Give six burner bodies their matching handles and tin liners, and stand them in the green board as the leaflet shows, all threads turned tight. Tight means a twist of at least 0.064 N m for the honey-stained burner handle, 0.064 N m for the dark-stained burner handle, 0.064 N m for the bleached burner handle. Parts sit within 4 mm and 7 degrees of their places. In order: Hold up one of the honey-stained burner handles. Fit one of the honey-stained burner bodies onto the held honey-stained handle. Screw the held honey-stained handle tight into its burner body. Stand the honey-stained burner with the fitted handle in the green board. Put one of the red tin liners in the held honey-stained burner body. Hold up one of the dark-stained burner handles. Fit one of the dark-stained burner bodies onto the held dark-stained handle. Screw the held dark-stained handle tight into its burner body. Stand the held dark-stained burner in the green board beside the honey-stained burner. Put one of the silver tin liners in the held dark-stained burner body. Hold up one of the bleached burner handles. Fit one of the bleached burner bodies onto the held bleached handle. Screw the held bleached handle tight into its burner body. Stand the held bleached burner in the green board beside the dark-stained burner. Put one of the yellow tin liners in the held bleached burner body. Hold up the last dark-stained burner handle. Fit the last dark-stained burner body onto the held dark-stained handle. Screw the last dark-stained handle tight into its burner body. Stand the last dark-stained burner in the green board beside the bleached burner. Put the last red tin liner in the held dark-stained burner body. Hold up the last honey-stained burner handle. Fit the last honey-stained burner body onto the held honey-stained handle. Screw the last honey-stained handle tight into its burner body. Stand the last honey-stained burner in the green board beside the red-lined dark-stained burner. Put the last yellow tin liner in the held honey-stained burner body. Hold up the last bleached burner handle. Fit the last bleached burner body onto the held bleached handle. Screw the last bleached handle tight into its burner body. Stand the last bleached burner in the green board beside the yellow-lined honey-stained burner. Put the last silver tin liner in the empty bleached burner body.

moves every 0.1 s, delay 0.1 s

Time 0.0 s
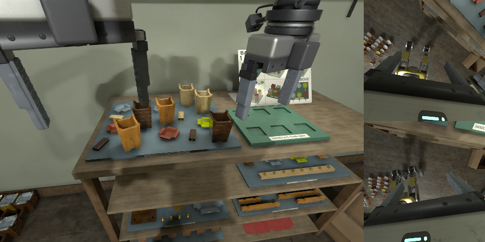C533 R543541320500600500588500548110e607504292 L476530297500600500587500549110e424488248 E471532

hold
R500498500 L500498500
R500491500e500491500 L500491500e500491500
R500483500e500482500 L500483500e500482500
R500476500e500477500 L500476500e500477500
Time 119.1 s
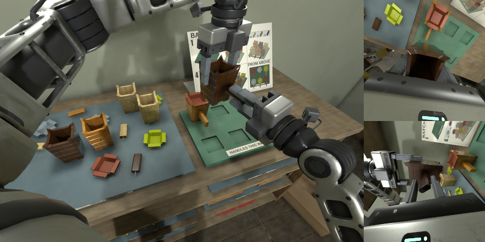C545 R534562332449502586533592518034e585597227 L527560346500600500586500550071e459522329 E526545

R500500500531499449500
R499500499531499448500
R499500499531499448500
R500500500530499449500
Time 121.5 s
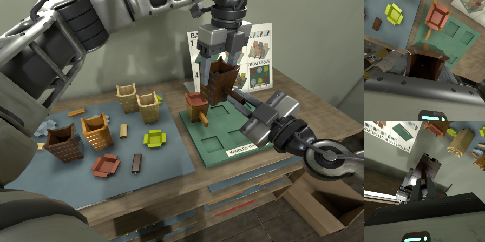C545 R534563332449501586435565461013e617537245 L527561346500600500587500550071e459523329 E526545

R499501500487500522500
R499501500475500541500
R499500499469500550500e501528490
R499500499468500552500
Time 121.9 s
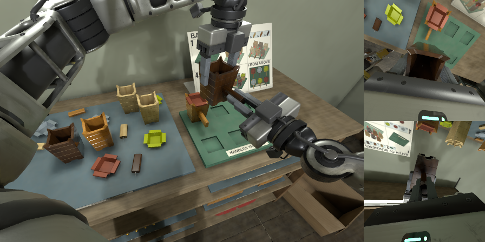C545 R534563333449501586419534452013e618543243 L527561346500600500586500550071e459523329 E526545

R499501500469500552500
R499501500469500552500
R499501499468500552500
R498500499468500552500
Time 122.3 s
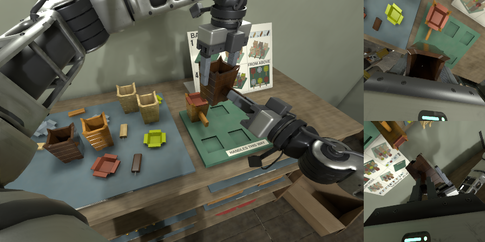C545 R535562333449501586426448457013e617556238 L527561346500600500586500551071e459523329 E526545

R498500499469500552500
R498500499469500552500
R498500499469499552500
R498500499469499552500
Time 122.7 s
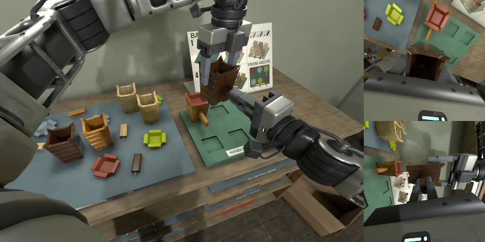C545 R535563333450501587498400501013e613569234 L527561346500600500586500551071e459522329 E526545

R498500499469499552500
R498500499469500552500
R498500499469500552500e488518495
R498500499470500552500
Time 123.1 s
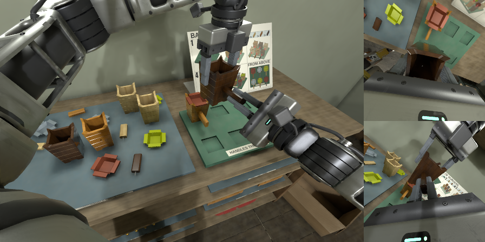C545 R535563333450502586560428536013e609576232 L527561346500600500586500550071e459522329 E526545

R498500500470500552500
R498500500469500552500
R498499500469500553500
R498500500469500552500
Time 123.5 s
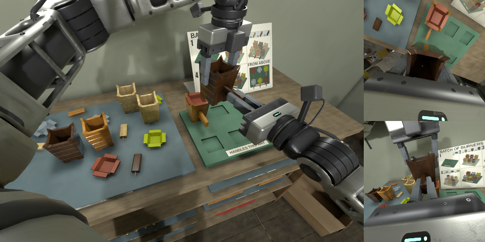C545 R535563333449502586585521549013e599588229 L527561346500600500586500550071e459522329 E526545

R498500499470500552500
R498500500470500552500e468522496
R498500500469500552500
R498500500469500552500
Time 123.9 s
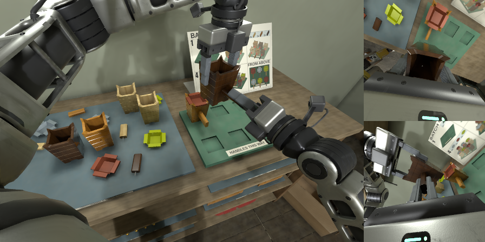C545 R534562333449502586539589522013e585597227 L527560346500600500586500550071e459522329 E526545

R498500500469500552500
R498500500469500552500
R498500500469500552500
R498500500471500549500
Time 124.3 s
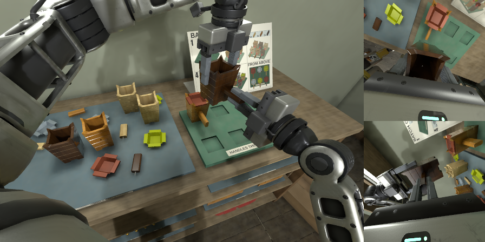C545 R535562333449502586464591477013e565603227 L527560346500600500586500551071e459522329 E526545

R498500499482500531500
R498500499493499511500
hold
hold
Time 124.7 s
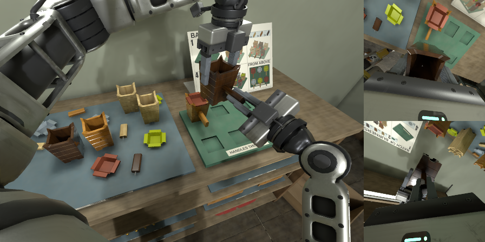C545 R534562333449501586434564460013e558604227 L527560346500600500586500550071e459522329 E526545

R498500500500499499527
hold
hold
hold
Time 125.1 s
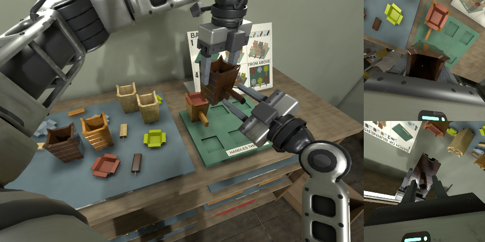C545 R534562333449502586435564460040e558604227 L527560346500600500586500550071e459522329 E526545

R500500500503500496500
R500500500513500479500
R500500500524499460500
R500500500530499450500
